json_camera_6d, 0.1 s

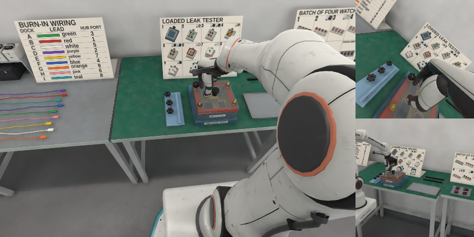R 115 -129 777, 0 59 81, -22 -79 58, 19, tips 21 38 176, 21 96 178, 9 61 105, -14 57 93, -30 55 85. Base. Head -6 54. Camera 673, 0 -59 -81
{"arm": {"position": [0.115, -0.129, 0.777], "rotation": [-0.976, 0.176, -0.131, -0.219, -0.786, 0.578], "gripper": 0.019, "thumb": [0.021, 0.038, 0.176], "index": [0.021, 0.096, 0.178], "middle": [0.009, 0.061, 0.105], "ring": [-0.014, 0.057, 0.093], "little": [-0.030, 0.055, 0.085]}, "base": [0.000, 0.000, 0.000], "head": [-0.104, 0.941]}

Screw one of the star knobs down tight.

{"arm": {"position": [0.119, -0.140, 0.785], "rotation": [-0.975, 0.178, -0.135, -0.223, -0.781, 0.583], "gripper": 0.018, "thumb": [0.021, 0.038, 0.176], "index": [0.021, 0.093, 0.178], "middle": [0.009, 0.061, 0.105], "ring": [-0.014, 0.057, 0.093], "little": [-0.030, 0.056, 0.084]}, "base": [0.000, 0.000, 0.000], "head": [-0.106, 0.941]}
